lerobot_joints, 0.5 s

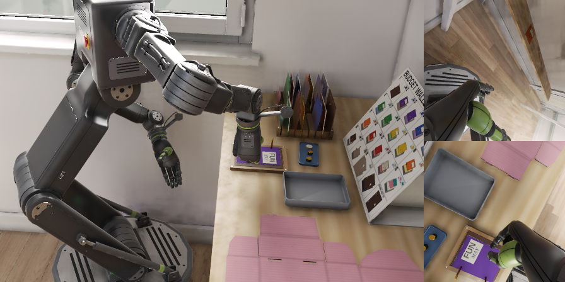R joints 64 95 -95 129 -110 53 -13, 323 -349 836, 50 56 -65, -37 -55 -75, 0, tips 15 37 125, 16 58 126, 6 45 63, -10 42 56, -22 42 51. L joints -19 8 -19 81 67 -59 32, 175 -24 607, -40 -91 -8, -52 16 84, 96, tips 15 12 123, 21 -106 124, 4 -106 125, -13 -107 122, -28 -104 102. Torso joints 411. Base. Camera -338 -1427 1616, 37 78 -51, 91 -41 3
{"right_j1.pos": 64.5, "right_j2.pos": 94.9, "right_j3.pos": -95.1, "right_j4.pos": 128.8, "right_j5.pos": -109.9, "right_j6.pos": 52.7, "right_j7.pos": -13.5, "right_grip.pos": 0, "right_thumb_x.pos": 14.7, "right_thumb_y.pos": 36.7, "right_thumb_z.pos": 124.8, "right_index_x.pos": 16.2, "right_index_y.pos": 57.5, "right_index_z.pos": 125.7, "right_middle_x.pos": 6.3, "right_middle_y.pos": 44.6, "right_middle_z.pos": 63.4, "right_ring_x.pos": -10.1, "right_ring_y.pos": 42.4, "right_ring_z.pos": 56.3, "right_little_x.pos": -22.2, "right_little_y.pos": 42.0, "right_little_z.pos": 51.4, "left_j1.pos": -18.8, "left_j2.pos": 8.4, "left_j3.pos": -18.9, "left_j4.pos": 80.7, "left_j5.pos": 67.3, "left_j6.pos": -58.7, "left_j7.pos": 32.4, "left_grip.pos": 100, "left_thumb_x.pos": 15.0, "left_thumb_y.pos": 12.0, "left_thumb_z.pos": 123.1, "left_index_x.pos": 21.1, "left_index_y.pos": -105.7, "left_index_z.pos": 124.2, "left_middle_x.pos": 4.0, "left_middle_y.pos": -106.2, "left_middle_z.pos": 125.3, "left_ring_x.pos": -12.6, "left_ring_y.pos": -106.9, "left_ring_z.pos": 121.5, "left_little_x.pos": -28.2, "left_little_y.pos": -104.4, "left_little_z.pos": 102.2, "t1.pos": 410.9, "forward.pos": 0.0, "left.pos": 0.0, "turn_left.pos": 0.0}

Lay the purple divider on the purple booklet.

{"right_j1.pos": 72.7, "right_j2.pos": 83.6, "right_j3.pos": -82.8, "right_j4.pos": 130.3, "right_j5.pos": -108.4, "right_j6.pos": 76.7, "right_j7.pos": -21.8, "right_grip.pos": 0, "right_thumb_x.pos": 14.7, "right_thumb_y.pos": 36.0, "right_thumb_z.pos": 124.8, "right_index_x.pos": 16.2, "right_index_y.pos": 57.7, "right_index_z.pos": 125.7, "right_middle_x.pos": 6.4, "right_middle_y.pos": 43.3, "right_middle_z.pos": 73.3, "right_ring_x.pos": -10.1, "right_ring_y.pos": 40.7, "right_ring_z.pos": 63.9, "right_little_x.pos": -21.1, "right_little_y.pos": 38.8, "right_little_z.pos": 58.1, "left_j1.pos": -18.8, "left_j2.pos": 8.4, "left_j3.pos": -18.9, "left_j4.pos": 80.7, "left_j5.pos": 67.3, "left_j6.pos": -58.7, "left_j7.pos": 32.4, "left_grip.pos": 100, "left_thumb_x.pos": 15.0, "left_thumb_y.pos": 12.0, "left_thumb_z.pos": 123.1, "left_index_x.pos": 21.1, "left_index_y.pos": -105.6, "left_index_z.pos": 124.2, "left_middle_x.pos": 4.0, "left_middle_y.pos": -106.2, "left_middle_z.pos": 125.3, "left_ring_x.pos": -12.6, "left_ring_y.pos": -106.9, "left_ring_z.pos": 121.5, "left_little_x.pos": -28.2, "left_little_y.pos": -104.4, "left_little_z.pos": 102.2, "t1.pos": 410.9, "forward.pos": 0.1, "left.pos": 0.1, "turn_left.pos": 0.0}
